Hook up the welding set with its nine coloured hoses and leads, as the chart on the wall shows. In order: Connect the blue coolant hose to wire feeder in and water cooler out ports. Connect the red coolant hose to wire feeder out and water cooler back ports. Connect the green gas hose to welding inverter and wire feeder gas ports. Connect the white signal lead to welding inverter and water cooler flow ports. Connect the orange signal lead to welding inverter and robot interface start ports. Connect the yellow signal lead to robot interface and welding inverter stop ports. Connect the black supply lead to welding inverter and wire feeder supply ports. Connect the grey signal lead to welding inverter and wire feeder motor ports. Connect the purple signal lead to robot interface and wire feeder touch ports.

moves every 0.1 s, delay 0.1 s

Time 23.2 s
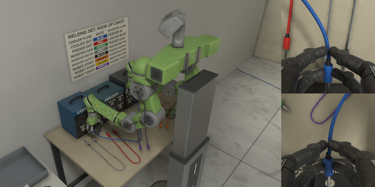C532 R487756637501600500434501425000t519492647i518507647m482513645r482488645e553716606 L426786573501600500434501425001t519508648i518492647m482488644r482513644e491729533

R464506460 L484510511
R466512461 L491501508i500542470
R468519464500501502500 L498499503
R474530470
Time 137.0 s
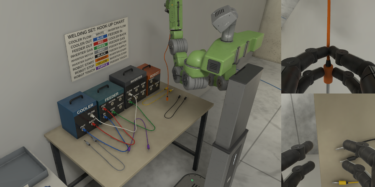C532 R625766718500600500433500426044t518470647i518530646m482530646r482470646e637718643 L555608689503557582400500504000t520506647i518494647m482488645r482513646e560643608

hold
hold
hold
hold
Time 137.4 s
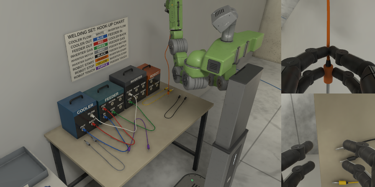C532 R625766718500600500433500426044t518470647i518530646m482530646r482470646e637718643 L555608689503557582400500504000t520506647i518494647m482488645r482513646e560643608

hold
hold
hold
hold
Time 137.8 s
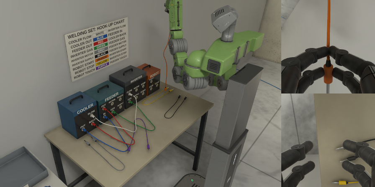C532 R625766718500600500433500426044t518470647i518530646m482530646r482470646e637718643 L555608689503557582400500504000t520506647i518494647m482488645r482513646e560643608

hold
hold
hold
hold
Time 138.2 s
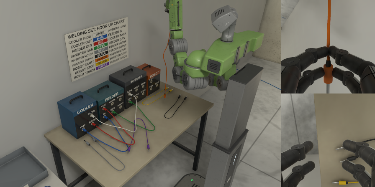C532 R625766718500600500433500426044t518470647i518530646m482530646r482470646e637718643 L555608689503557582400500504000t520506647i518494647m482488645r482513646e560643608

hold
hold
hold
hold
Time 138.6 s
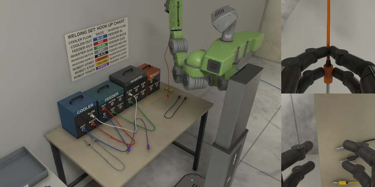C532 R625766718500600500433500426044t518470647i518530646m482530646r482470646e637718643 L555608689503557582400500504000t520506647i518494647m482488645r482513646e560643608

hold
hold
hold
hold
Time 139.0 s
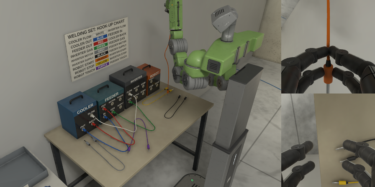C532 R625766718500600500433500426044t518470647i518530646m482530646r482470646e637718643 L555608689503557582400500504000t520506647i518494647m482488645r482513646e560643608

hold
hold
hold
hold
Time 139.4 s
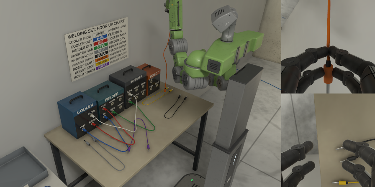C532 R625766718500600500433500426044t518470647i518530646m482530646r482470646e637718643 L555608689503557582400500504000t520506647i518494647m482488645r482513646e560643608

hold
hold
hold
hold
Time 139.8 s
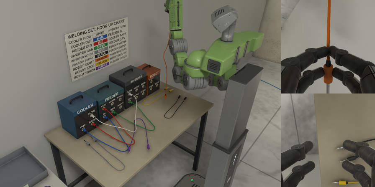C532 R625766718500600500433500426044t518470647i518530646m482530646r482470646e637718643 L555608689503557582400500504000t520506647i518494647m482488645r482513646e560643608

hold
hold
hold
hold
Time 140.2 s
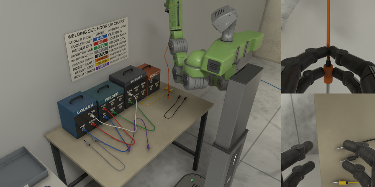C532 R625766718500600500433500426044t518470647i518530646m482530646r482470646e637718643 L555608689503557582400500504000t520506647i518494647m482488645r482513646e560643608

hold
hold
L500511498
L500524499
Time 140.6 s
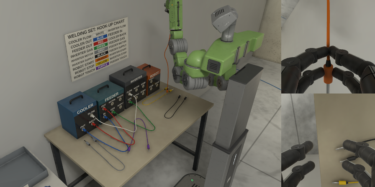C532 R625766718500600500433500426044t518470647i518530646m482530646r482470646e637718643 L555609689503557582400500504000t520506647i518494647m482488645r482513646e560643608

L498532502499500500500
L497533504
Re500499501 L497527506498500500500e498523508
L497520507
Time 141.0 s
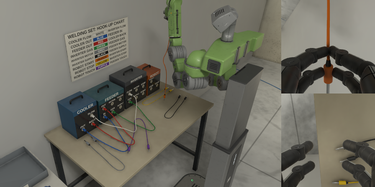C532 R625766718500600500433500426044t518470647i518530646m482530646r482470646e637718643 L554622691503558582400500503000t520506647i518494647m482488645r482513646e560655608

L496514509498499500500
L496513509498499500500
L496512509
L495514510499500500500
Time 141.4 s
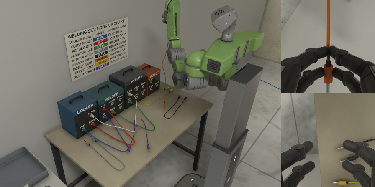C532 R625766718500600500433500426044t518470647i518530646m482530646r482470646e637718643 L552629696502560580400500503000t520506647i518494647m482488645r482513646e559660611

L494514509498499500500
L494515507
L495519504498499501500
L494524498497499501500
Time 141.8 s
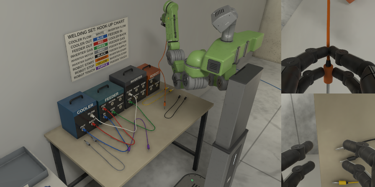C532 R625766718500600500433500426044t518470647i518530646m482530646r482470646e637718643 L550636701501562578400500502000t520506647i518494647m482488645r482513646e559663613

L491533488496499501500
L486541477495497500500
L480541468495495499500
L475537463496493499500
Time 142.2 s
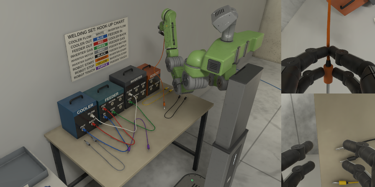C532 R625766718500600500433500426044t518470647i518530646m482530646r482470646e637718643 L545652695498567574400499498000t520506647i518494647m482488645r482513646e557673610

L473533462496492498500
L473532462495492498500
L473532462495492498500
L473532461495491498500
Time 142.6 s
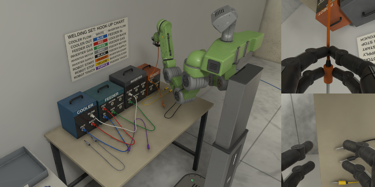C532 R625766718500600500433500426044t518470647i518530646m482530646r482470646e637718643 L533667679491571570401501487000t520506647i518494647m482488645r482513646e554687599

L472533461496490498500
L472532461496491499500
L472532461495491499500
L472532461495490498500
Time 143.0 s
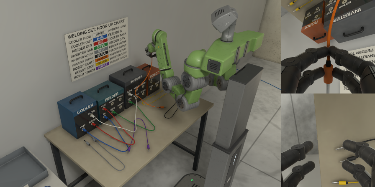C532 R625766718500600500433500426044t518470647i518530646m482530646r482470646e637718643 L521681663484574565404502473000t520506647i518494646m482488645r482513646e552697587

L472533462493490497500
R500499499500501500500 L472533462491490497500e500507476
R497499498500509500500 L472533463490490496500i500539471
R494499497500519500500 L473532463490490496500
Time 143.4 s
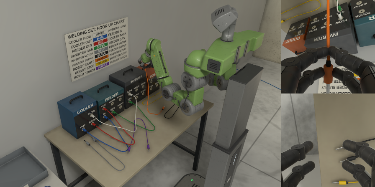C532 R625766718500600500431500427044t518470647i518530646m482530646r482470646e637718643 L508695647478581554409503459000t520506647i518494646m482488645r482513646e551704576

R490500496500529500500 L473533464490490496500
R487499497500537500500 L472533464490490495500e497503485
R485499496500541500500 L472534464490489494500e497501487
R485499496500542500500 L472534464491489494500
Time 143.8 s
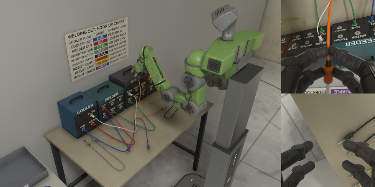C532 R620766717500600500406500466044t518470647i518530646m482530646r482470646e636720644 L496710632478590538416502446000t520506647i518494646m482488645r482513646e550706568

R486500496500543500500 L472534465491489494500
R486499496500543500500 L472533465491490494500e492500492
R486500496500542500500 L473533465491490494500
R487499496500540500500 L475532466492490494500
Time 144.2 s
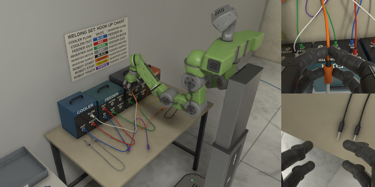C532 R613766716500600500404500529044t518470647i518530646m482530646r482470646e634723644 L483726617482596523426502433000t519506647i518494646m482488645r482513646e547707564

R489499497500531501500 L480525473494492495500
R493499498500522501500 L486517481496494497500
R497500498500512500500 L493508490
L499502496
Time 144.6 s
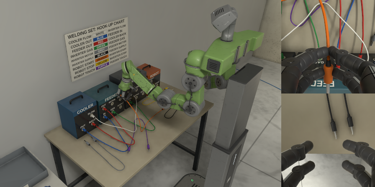C532 R609766715500600500425500566044t518470647i518530646m482530646r482470646e632725645 L475736607487598513433501426000t519506647i518494646m482488645r482513646e543707562

hold
hold
R501499499
hold
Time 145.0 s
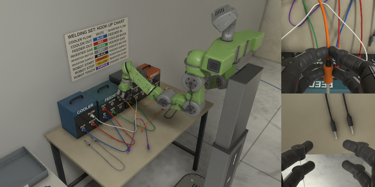C532 R609766715500600500425500567044t518470647i518530646m482530646r482470646e632726645 L475736606486598513433501425000t519506647i518494646m482488645r482513646e543708562

L500499500
L500499500
hold
hold
R492500492 L501499499
